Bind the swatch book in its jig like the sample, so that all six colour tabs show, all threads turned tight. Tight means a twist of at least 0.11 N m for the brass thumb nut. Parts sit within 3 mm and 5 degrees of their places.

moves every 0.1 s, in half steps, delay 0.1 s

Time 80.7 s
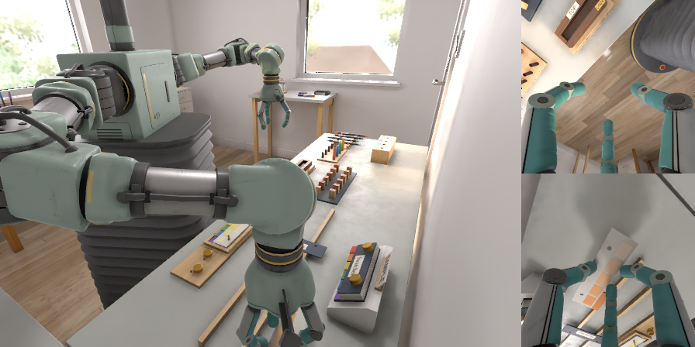C525 R500597326500600499410501544036t500472647i520517644m482517645e431525318 L507571520500600500430500428075t500546646i539477646m461477646e473509582

R450498661503508500500
R450500661503508500500
R452500659501508501500
R452500657500506500500
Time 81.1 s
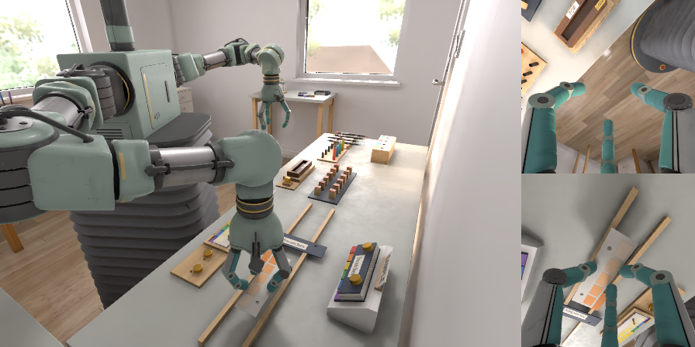C525 R492597353500600499412501548036t500472647i520517644m482517645e432525319 L507571520500600500430500428075t500546646i539477646m461477646e473509582

R453502652500506500500
R462504621
R474504585501504501500
R484504544
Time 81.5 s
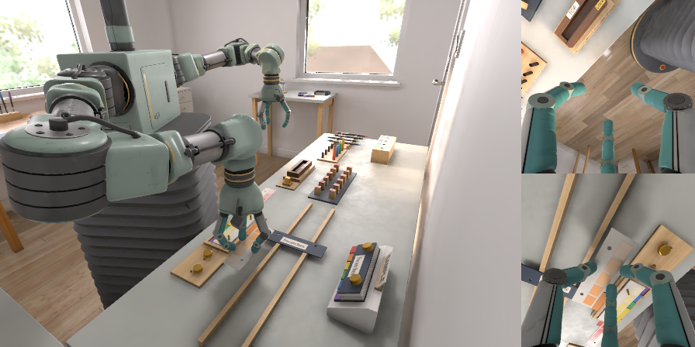C525 R485598379500600499414501551036t500472647i520517644m482517645e444528324 L507571520500600500430500428075t500546646i539477646m461477646e474509582

hold
hold
hold
hold
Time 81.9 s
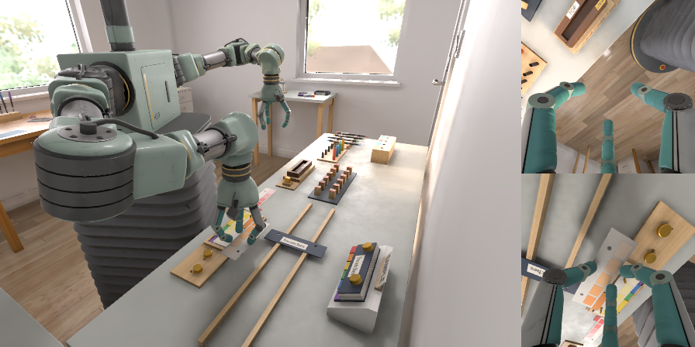C525 R483598385500600499415500552036t500472647i520517644m482517645e447530326 L507571520500600500430500428075t500546646i539477646m461477646e473509582

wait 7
R499498499
hold
hold
hold
R494498508
R490500521500500497500
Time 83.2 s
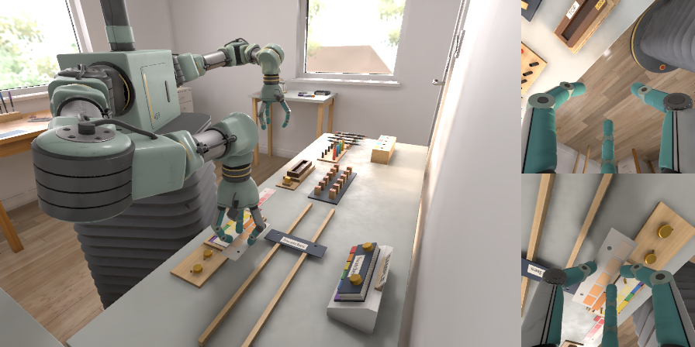C525 R483598384500600499415500552036t500472647i520517644m482517645e447530325 L507571520500600500430500428075t500546646i539477646m461477646e473509582

R481500544
R473502563500500494500
R465502579
R464504580500500494500e562518546
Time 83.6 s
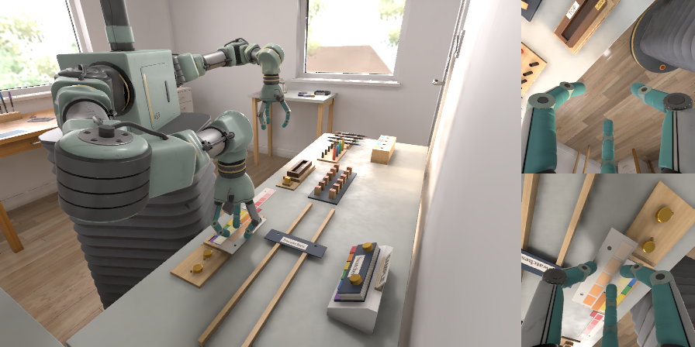C525 R480599392502600499415502552036t500472647i520517644m482517645e451531328 L507571520500600500430500428075t500546646i539477646m461477646e473509582

R471502565
R481502544500500497500
R490504521
R494508508
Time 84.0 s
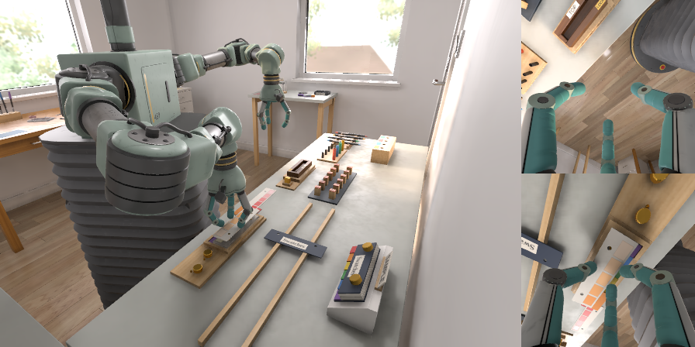C525 R476600402504600499415504552036t500472647i520517644m482517645e460534334 L507571521500600500430500428075t500546646i539477646m461477646e473509582

R496512501
R497512500
R499514499
R499516499
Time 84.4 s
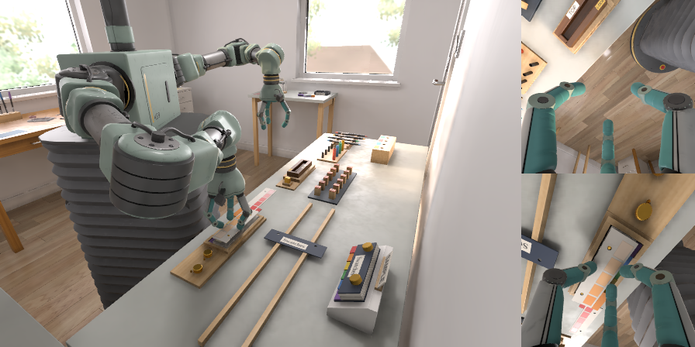C525 R476602403504600499415503552036t500472647i520517644m482517645e460535335 L507571520500600500430500428075t500546646i539477646m461477646e473509582

R499512499
hold
hold
hold
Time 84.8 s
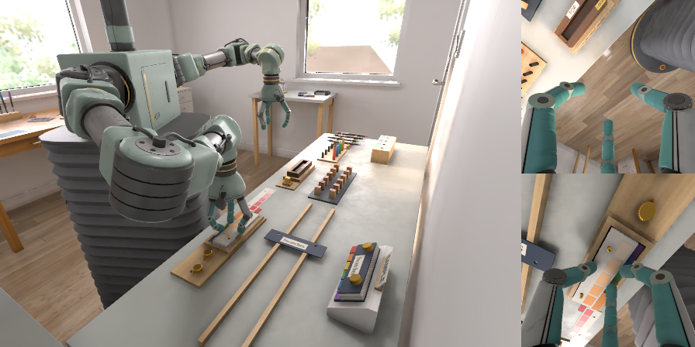C525 R476604403504600499415504552036t500472647i520517644m482517645e460537335 L507571520500600500430500428075t500546646i539477646m461477646e473509582

Rt500510496i497495499m503495498
Rt500505497i501497500m499497499
Rt500496499i508501502m491501501
Rt500490500i512503502m486504502
Rt500488500i513504502m486504502
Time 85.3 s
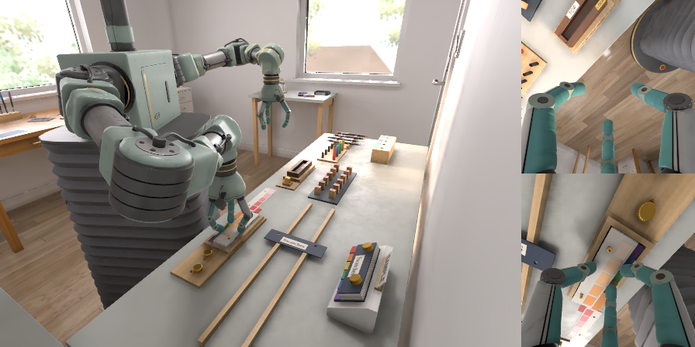C525 R476604403504600499415504552040t500471646i523517645m478517645e460537335 L507571520500600500430500428075t500546646i539477646m461477646e473509582

Rt500492500i509502501m490502501
Ri504501500
Rm498499500
hold
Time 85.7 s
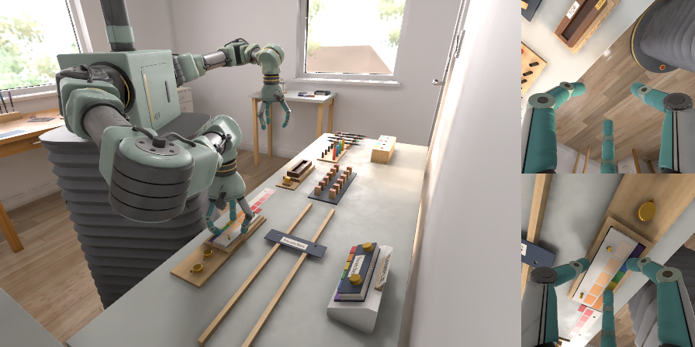C525 R476604403504600499415504552061t500461646i533520646m466519646e460537335 L507571520500600500430500428075t500546646i539477646m461477646e473509582

hold
R499496501
R499492501
R499488501
R497482500
R499478501
R501470510
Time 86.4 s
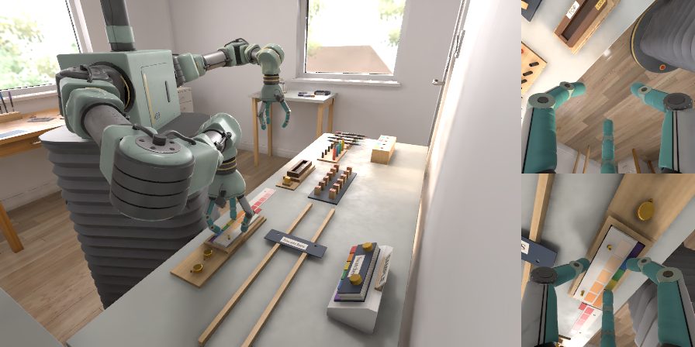C525 R476603403504600499415504552061t500461646i533520646m466519646e460536335 L507571520500600500430500428075t500546646i539477646m461477646e473509582

R508466526
R519472557
R529482587500500503500
R537490612
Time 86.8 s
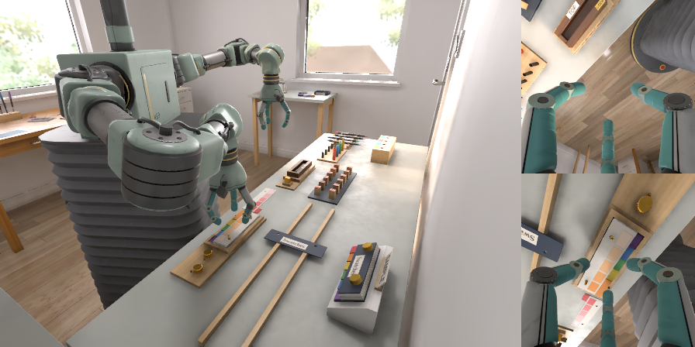C525 R477598407504600499415504552061t500461646i533520646m466519646e465534338 L507571520500600500430500428075t500546646i539477646m461477646e473509582

R541494622500500503500
R541498625500498503500
R541500625503500503500
R538506622503500503500
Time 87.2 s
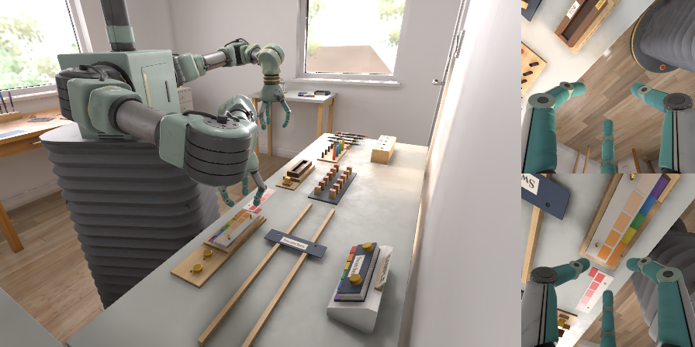C525 R484597427502600499415502552061t500461646i533520646m466519646e480536357 L507571521500600500430500428075t500546646i539477646m461477646e473509582

R536512613
R527520588501500501500
R518522558
R508518528
